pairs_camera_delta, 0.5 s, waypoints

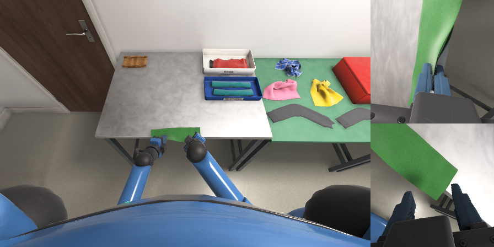R 40 79 830, -1 -13 99, 62 -78 -9, 57. L -112 79 893, 27 -37 89, -2 92 38, 6. Base. Head 0 60. Camera 830, 0 -50 -87

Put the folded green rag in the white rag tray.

R: position x=-1 y=+30 z=+0 rotation rx=+15.3 ry=+5.3 rz=-27.5 grip=+4 | L: position x=+0 y=+0 z=+0 grip=-6 | base forward=+0 left=+0 turn_left=+0.0
